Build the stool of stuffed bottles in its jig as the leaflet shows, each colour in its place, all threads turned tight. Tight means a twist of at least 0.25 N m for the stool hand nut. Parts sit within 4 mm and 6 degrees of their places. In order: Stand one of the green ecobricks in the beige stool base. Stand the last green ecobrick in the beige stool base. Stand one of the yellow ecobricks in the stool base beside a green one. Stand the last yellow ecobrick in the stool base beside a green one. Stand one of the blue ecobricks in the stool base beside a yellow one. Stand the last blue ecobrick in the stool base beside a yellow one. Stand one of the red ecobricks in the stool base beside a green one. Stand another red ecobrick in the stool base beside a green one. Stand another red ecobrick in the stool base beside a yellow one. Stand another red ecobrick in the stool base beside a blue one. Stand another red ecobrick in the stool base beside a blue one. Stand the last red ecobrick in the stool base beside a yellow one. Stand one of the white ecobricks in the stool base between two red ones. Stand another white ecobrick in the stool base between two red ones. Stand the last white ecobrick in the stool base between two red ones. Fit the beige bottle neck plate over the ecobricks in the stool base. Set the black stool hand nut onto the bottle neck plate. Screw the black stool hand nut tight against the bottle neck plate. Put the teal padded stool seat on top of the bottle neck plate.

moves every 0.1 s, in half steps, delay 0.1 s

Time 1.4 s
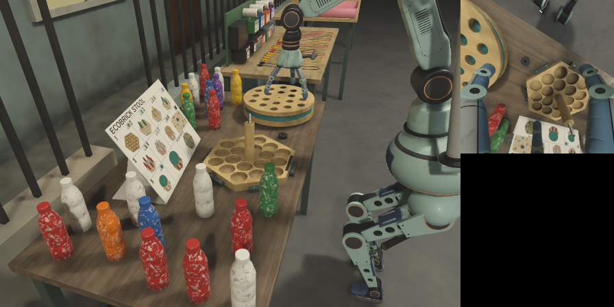C532 R547619550500600499464499407142t500418647i571541647m429541647e624522534

hold
R500496500
R500484500e500484500
R500468500e500468500
R497456501e501458498
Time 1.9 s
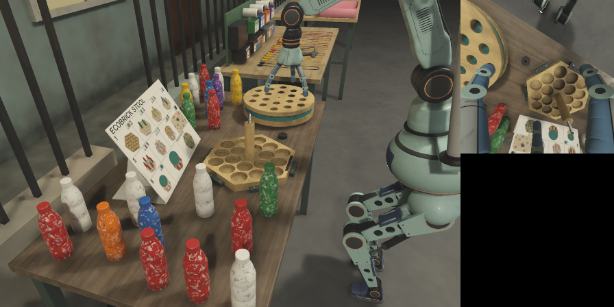C532 R547616550500600499464499407142t500418647i571541647m429541647e625521534

R497448501e503458499
R500450500e503458499
R500458500e500458500
R499460502e500456500
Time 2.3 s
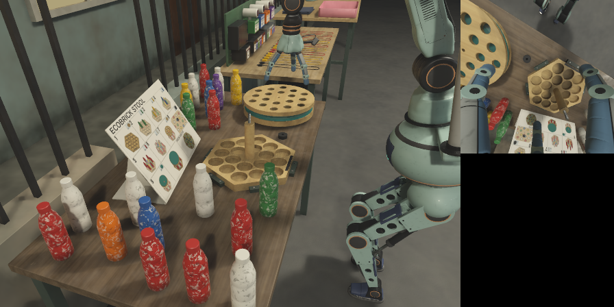C532 R547605550500600499464499407142t500418647i571541647m429541647e625511534

R497458501e500454500
R498458499e500452500
R500460500500500500500e498452499
R500462500e497450501
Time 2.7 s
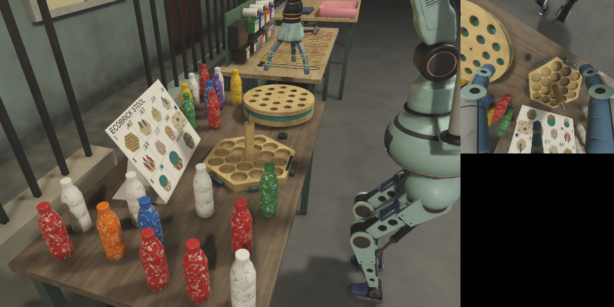C532 R547596550500600499464499407142t500418647i571541647m429541647e625502534

R500470500e493450501
R503488499e492464502
R503502499
hold
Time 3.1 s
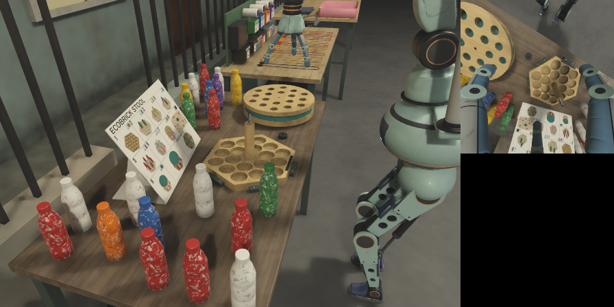C532 R547591550500600499464499407142t500418647i571541647m429541647e624492534

hold
hold
hold
B504500500
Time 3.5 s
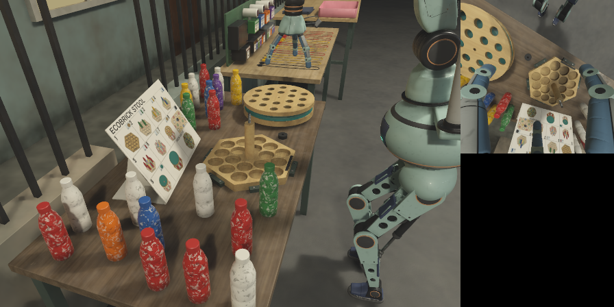C532 R547592550500600499464499407142t500418647i571541647m429541647e624492534

B513499501
B526498502
B540497504
B550497504
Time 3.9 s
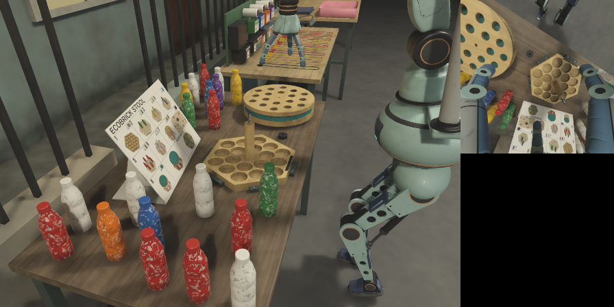C532 R541591552499600500465499406142t500418647i571541647m429541647e619492536

B557496505
B560496505
B559496505
B555496505
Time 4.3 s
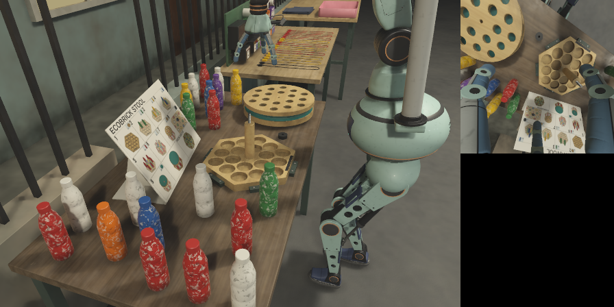C532 R517592562500600499466499406142t500418647i571541647m429541647e596492546

B548497504
B538498503
B525498502
B511499501
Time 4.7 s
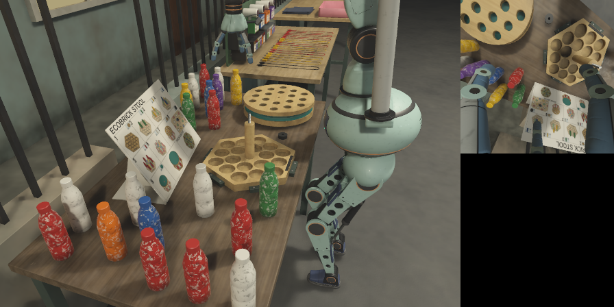C532 R497592568500600499467499405142t500418647i571541647m429541647e576492554

hold
hold
hold
hold
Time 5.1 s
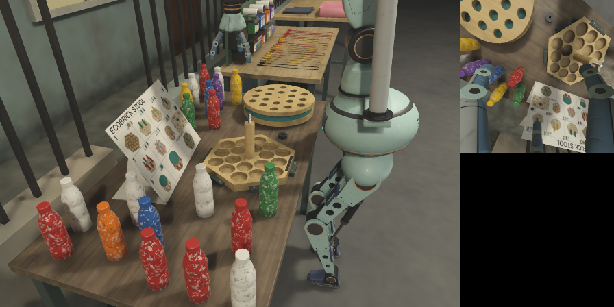C532 R498591568500600499467499405142t500418647i571541647m429541647e574492555

hold
hold
hold
R481512506t500509500i492495500m508495500
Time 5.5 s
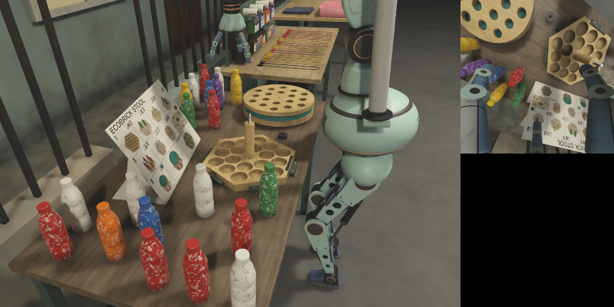C532 R497591568500600499467499405142t500418647i571541647m429541647e574492555

R459526512t500512500i490494500m510494500
R440542518t500511500i490495500m510495500
R427550522t500508499i491495499m509495499
R420556522t500506500i491495500m509495500
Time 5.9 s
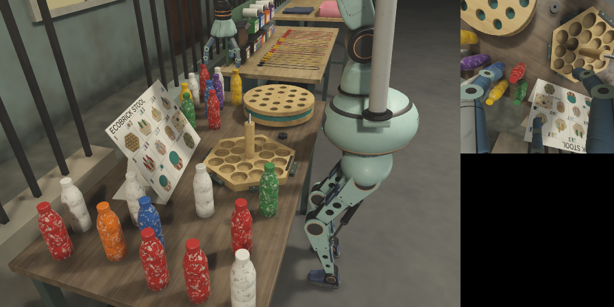C532 R487598571500600499467499405123t500430647i560535647m440535647e565496557

R419554524t500505500i491494500m509494500
R419556524t500506500i490494500m510494500
R417556523t500507500i490494500m510494500
R417556523t500508500i490495500m510495500
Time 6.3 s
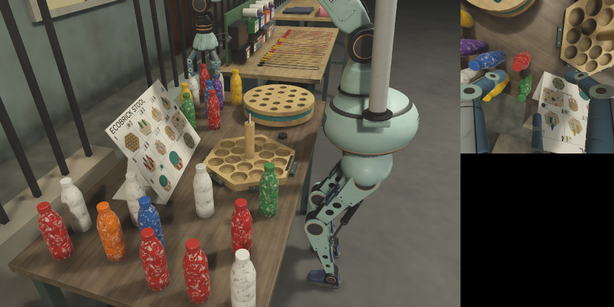C532 R469610577501600499467499405101t500437647i549528647m451528647e547509561

R420554522t500508500i490494500m510494500
R427550522t500508500i490494500m510494500
R436542518502500501500t500508500i490494500m510494500
R452532513t500509500i489494500m511494500
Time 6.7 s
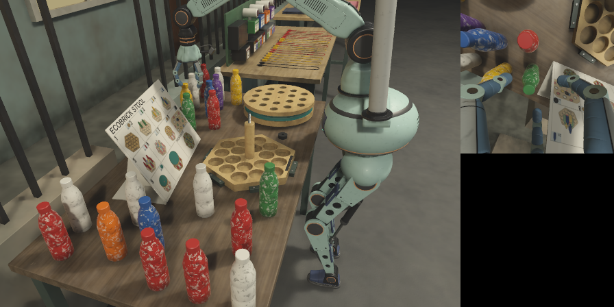C532 R452621581501600499467500405077t500447647i538522647m462522647e532526565

R468522508t500511500i495497500m505497500
R485508506t500512500i495497500m505497500
Rt500512500
R500500500t500503499i493496498m507496498
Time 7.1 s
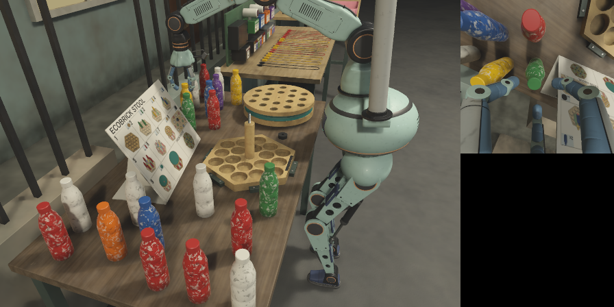C532 R446625583501600500467500405057t500460647i530517647m470517647e527536566

Rt500513496i481489493m519489493
Rt500504499i495497499m505497499
Rt500512497i490494496m510494496
Rt500497502i511506503m489506503
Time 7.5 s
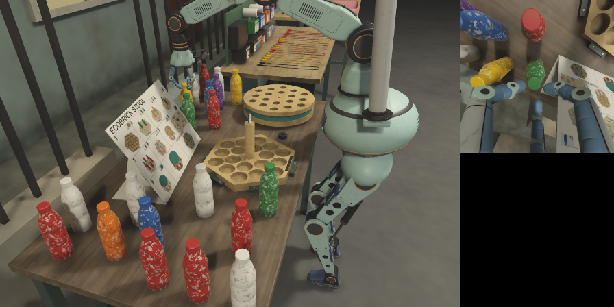C532 R446625583500600500467500405033t500470645i519511644m481511644e527536566

hold
R500502500
R498516504
R496530507t500504501i497499501m503499501
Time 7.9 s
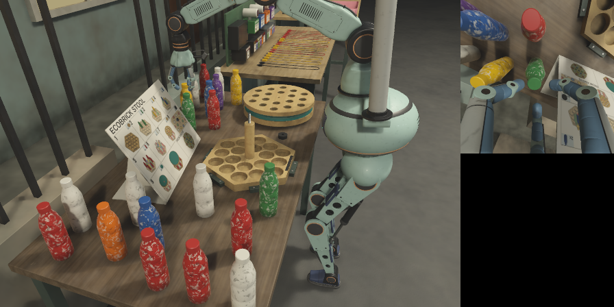C532 R446626583500600500467500405048t500467646i528516646m472516646e527536566

R496538507t500504500i497498500
R497538505t500505500i492496500m508496500
R499532502t500506500i496498500m504497500
R500526500i496498500m504497500
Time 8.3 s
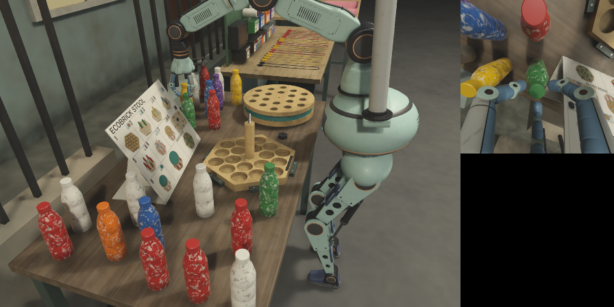C532 R446634584500600500467500405039t500472647i524514646m477514647e525541567

R500514500t500501500i499500500m501499500
Rt500505498i493496498m508496498
Rt500502500i498499500m501500500
Rt500506499i495497498m506497498
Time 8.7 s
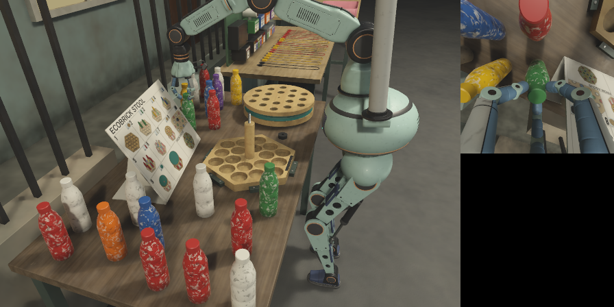C532 R446636584500600500467500405029t500477646i519511646m481511646e524542567

R500500500t500509497i490494495m510494495
Rt500515493i482489490m518489490
Rt500515492i481489489m518489489
Ri482489490
Rt500514493m517490490
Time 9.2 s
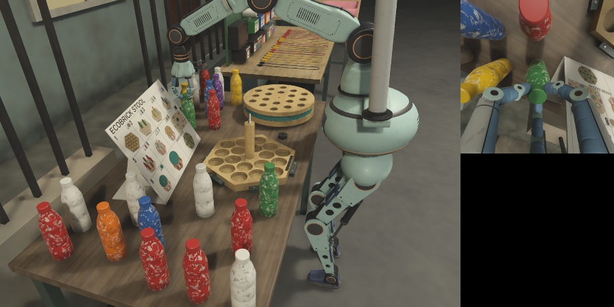C532 R446637584500600500467500405024t500479645i517511645m484510645e524542567

hold
hold
R500476500
R503448499
R511424492
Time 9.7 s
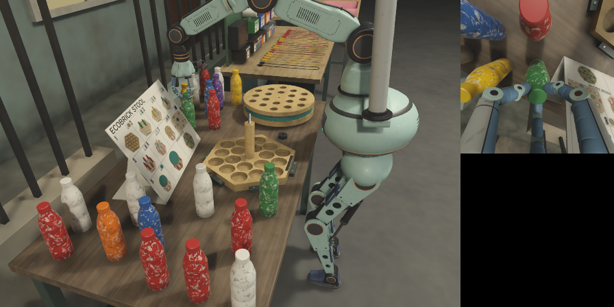C532 R446635584500600500467500405024t500480645i517511645m484510645e525541567

R520410484
R536410472500500500500
R549420460
R561436451
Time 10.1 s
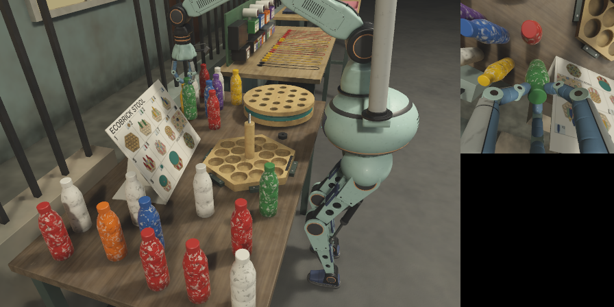C532 R450617581500600500467500405024t500480645i517511645m484510645e531528564

R571448445
R575458441
R576464439
R578464440
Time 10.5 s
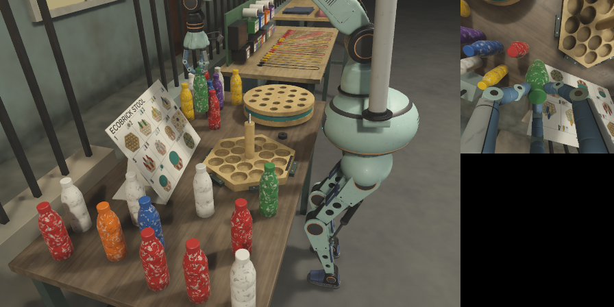C532 R465605569499600500467500405024t500480645i517511645m484510645e545510558

R578464440
R576466439
R577466437
R576464439
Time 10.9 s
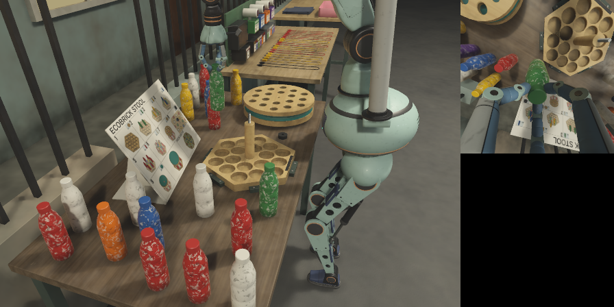C532 R483597556499600500467500406023t500480645i517511645m484510645e561498552

R578464440
R579464438
R576466439
R568470446m517491491
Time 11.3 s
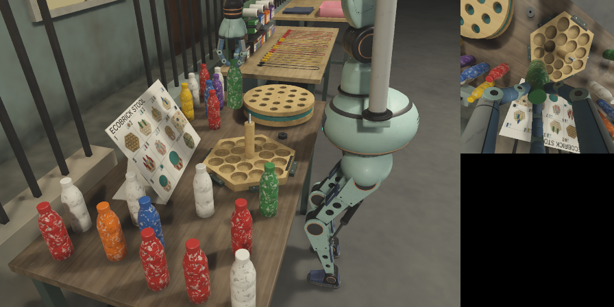C532 R500590543499600500467500405023t500480645i517511645m484510645e578490549

R560472453
R544480465
R528486477
R514492487
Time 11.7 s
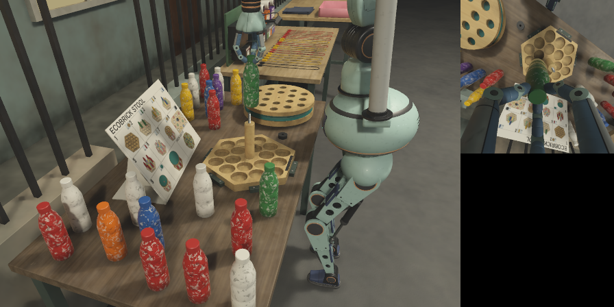C532 R513584533499600500467500405024t500480645i518511645m484510645e590487549

R503498495500500500500
hold
hold
hold
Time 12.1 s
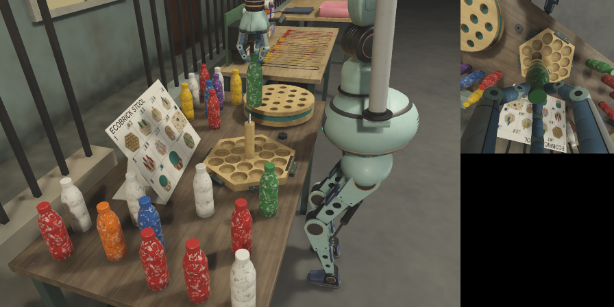C532 R515584531500600500467500406024t500480645i518511645m484510645e592486549

R498520504498500499500
R500544504499500497500
R500566504500500496500
R500578504
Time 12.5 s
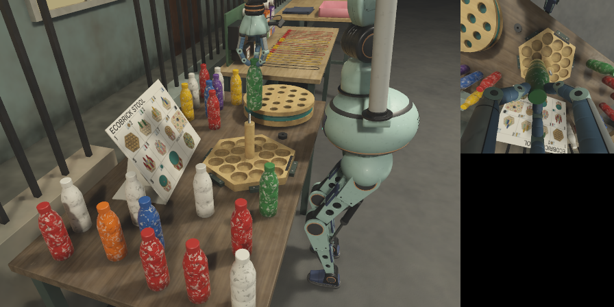C532 R515588531501600500467500406024t500480645i518511645m484510645e589487549

R501590503499500497500
R502594501
R502596501
R500590500
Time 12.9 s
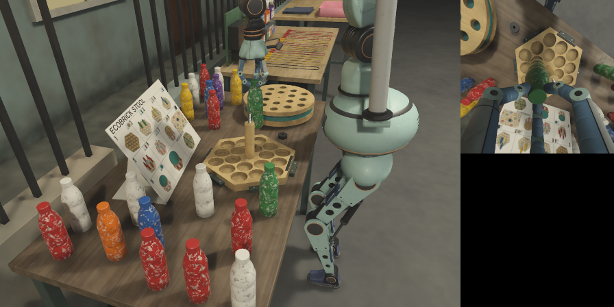C532 R515608532503600500467501406024t500480645i518511645m484510645e578490547

R501578498
R503566499
R502550501
R502538501
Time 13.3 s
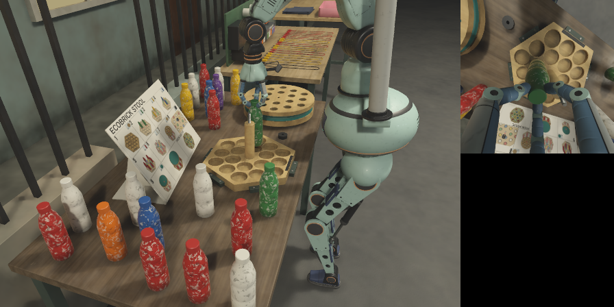C532 R515626532503600500467501406024t500480645i518511645m484510645e565495544

R500530500
R500524500
R500514500
R500504500
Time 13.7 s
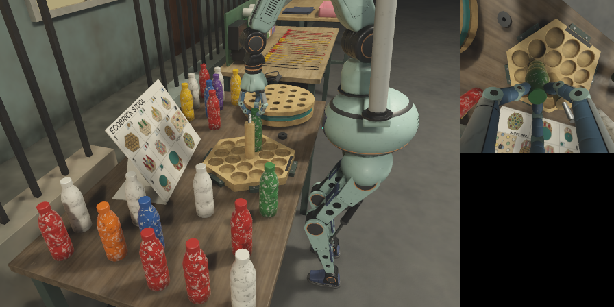C532 R515633532503600500467501406024t500480645i518511645m484510645e560499544

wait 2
Rt500507497i491494495m508495496
Rt500501500i499500500m501500500
Rt500498500i502501500m498501500
Rt500497500i502502500m497502500
hold
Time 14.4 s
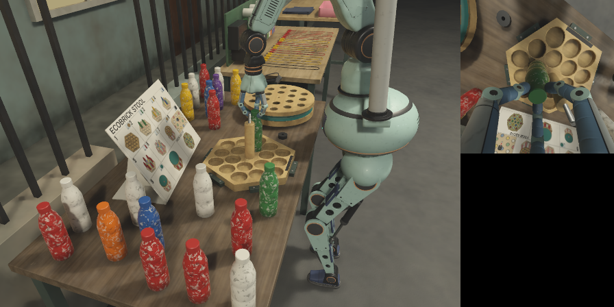C532 R515634532503600500467501406028t500478646i519512646m482511645e559499543

hold
hold
hold
hold
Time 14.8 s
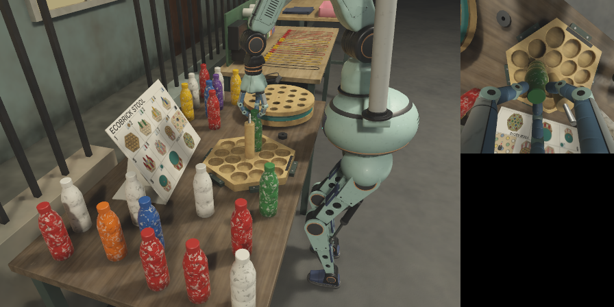C532 R515634532503600500467501406031t500476646i520513645m481512645e559499543

Ri500499500
hold
hold
R502474496t500493501i506504501m493504501
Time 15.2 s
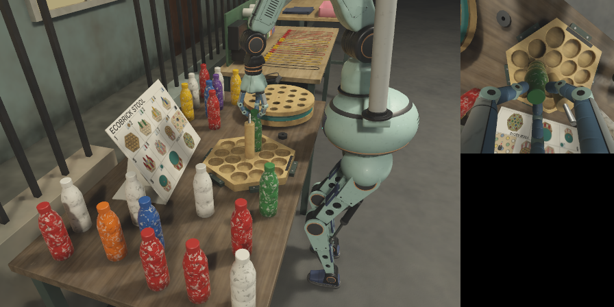C532 R515634532503600500467501406031t500476646i520512645m481512645e559499543

R505448487t500492501i507504501m492504501
R516440458499500502500i507504501m492504501
R529446429
R536462408t500498500
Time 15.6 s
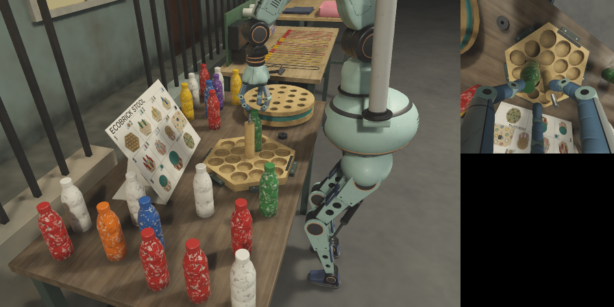C532 R517623526502600500467500406046t500468647i526516646m473516646e567495543

R539482398500500500500i502501500
R537492393
R533494393
R523498390497500501500
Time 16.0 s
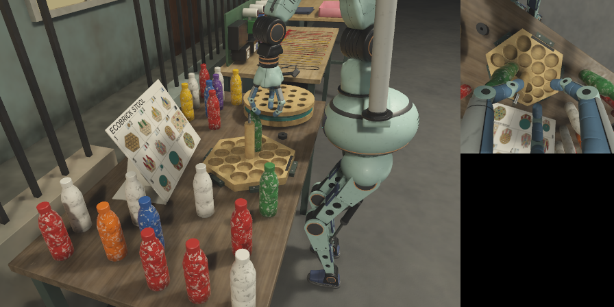C532 R526619504501600501467501406049t500467647i528517646m472516646e573492537

R513504387
R502510387
R491514386500500500500
R481518388499500502500
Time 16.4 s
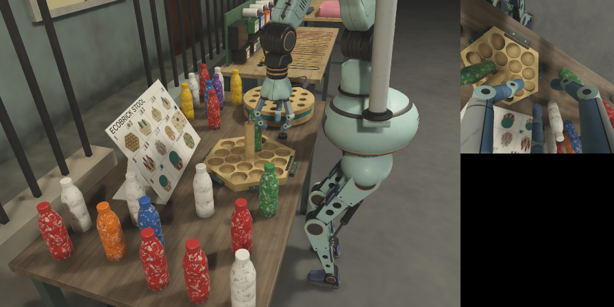C532 R528620480501600500467501406050t500467647i529517646m472516646e570496526

R476520394
R475520403
R477518412
R483514434
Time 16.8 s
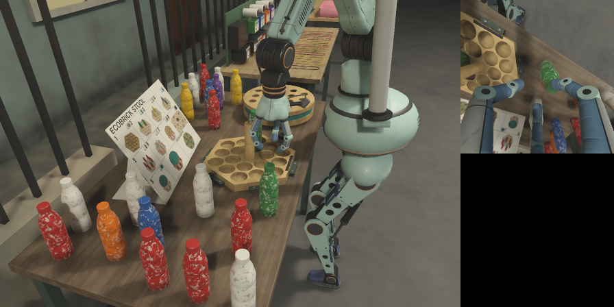C532 R523623457500600501467501406050t500467647i529517646m472516646e564504511

R491510459
R494504481
hold
R498500499499498502500
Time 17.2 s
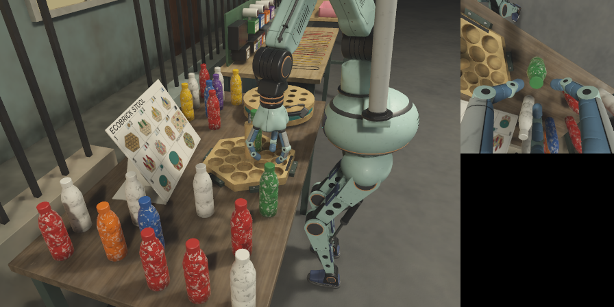C532 R521625449500600500467500406050t500467647i529517646m472516646e561510504

hold
hold
hold
R501516503500502500500
R501534503t500505500i496498500m504498500
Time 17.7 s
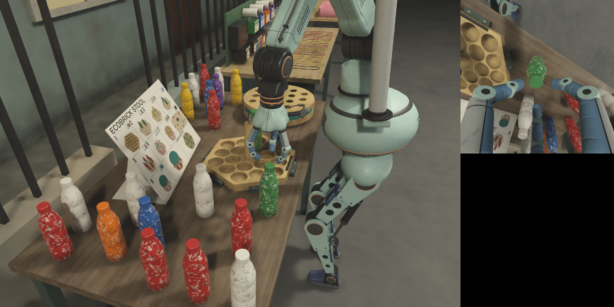C532 R521625449499600500468500405050t500467647i529517646m472516646e561510504

R499540502
R499540502t500505500i492495500m504498500
R501534503t500505500i496498500m504498500
R502526501498500499500t500505500i496498500m504498500
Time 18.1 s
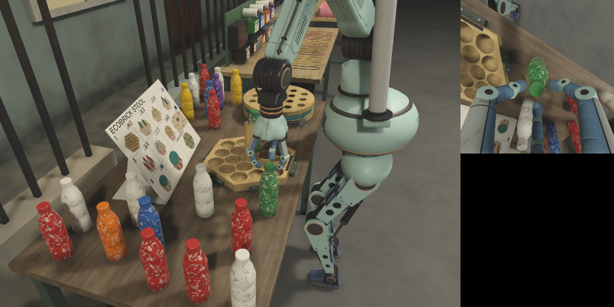C532 R521633449500600500467500406041t500472647i525515646m475515646e559513501

R500514500i497498500m504498500
Rt500502499i497498499m503498499
Rt500507497i490494496m509494496
Rt500503499i498498499m502498499
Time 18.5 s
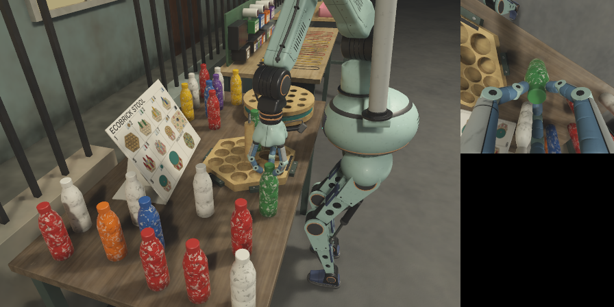C532 R521637449500600499467499406032t500476646i520512646m479512646e558515500

Rt500507498i492495497m508495497
Rt500513495i486491493m514492493
Rt500516493i481489489m518490490
Rt500513495i485491492m514492493
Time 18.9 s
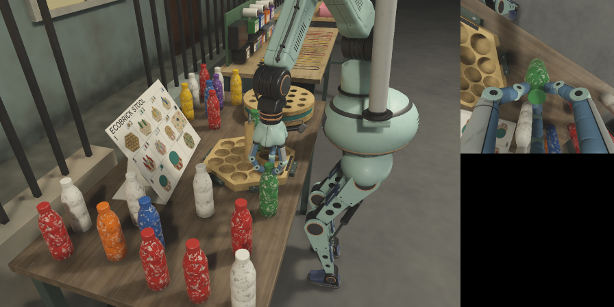C532 R521637449500600499467499406025t500479646i518511645m483510645e558515500

Rt500510496i488493494m510494495
Rt500509496
hold
Ri489492494
R500496500
R500474500500502500500
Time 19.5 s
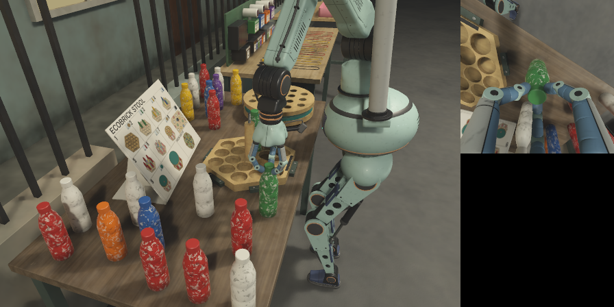C532 R521637449500600499467499406024t500479646i517511645m483510645e558515500

R498444504500504500500
R495416513500504500500
R492400527500506500500t500511495i488492493m511493494
R486404543503512499500t500513494i485491492m513492493
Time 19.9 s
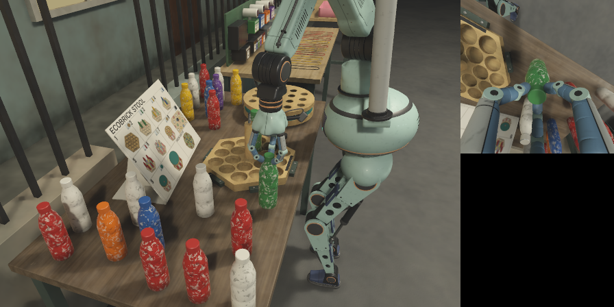C532 R520626451500600499465499406024t500479646i517510645m483510645e561509505

R481416556503518499500t500514494i483489491m515491492
R478426570500524500500t500515493i483489490m516490491
R473434583500528500500
R471440591503528499500
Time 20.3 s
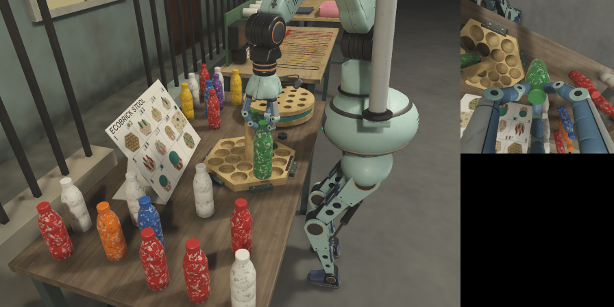C532 R517607463500600499453499412024t500479646i517510645m483510645e567500518

R470444593503526499500
R470446593500524500500
R470448593502524501500
R473450588503522499500
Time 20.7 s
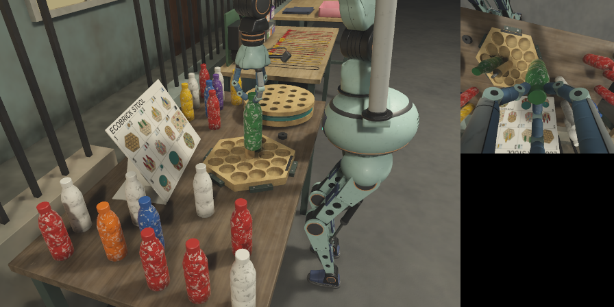C532 R510594483500600499436499423024t500479646i517510645m484510645e572494531

R475454575503520499500
R480466558502516501500
R488478539502510501500
R495488518
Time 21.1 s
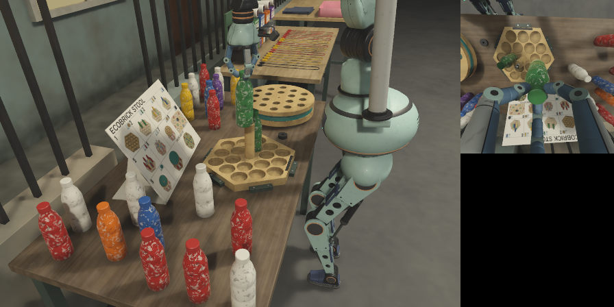C532 R505585499500600500425500433024t500479646i517510645m484510645e576491538

hold
hold
hold
R500500500
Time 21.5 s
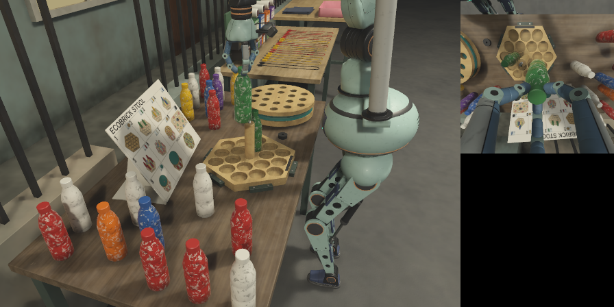C532 R504583502500600500424500435024t500479646i517510645m484510645e576491539

hold
hold
R502520501
R502544501
R504566502
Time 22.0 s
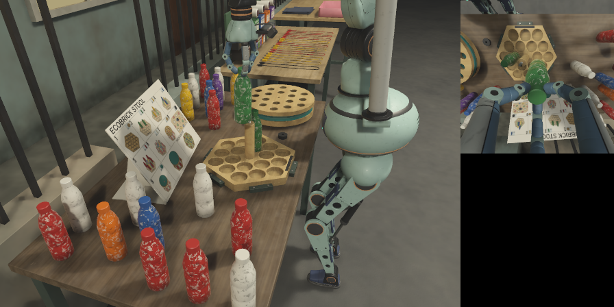C532 R505585502500600501424500435024t500479646i517510645m484510645e576491539

R504580500
R503590499
R500594500
R500596500
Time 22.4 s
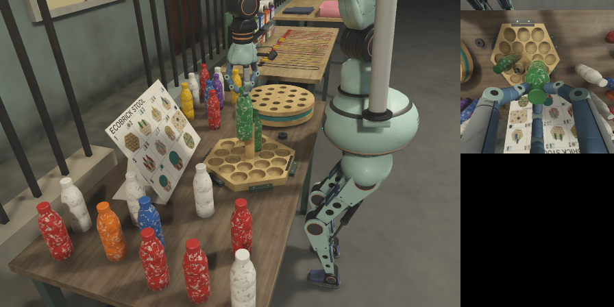C532 R505602502500600501424501435024t500479646i517510645m484510645e569494536

R502590501
R502578501
R502566501498500499500
R500550500
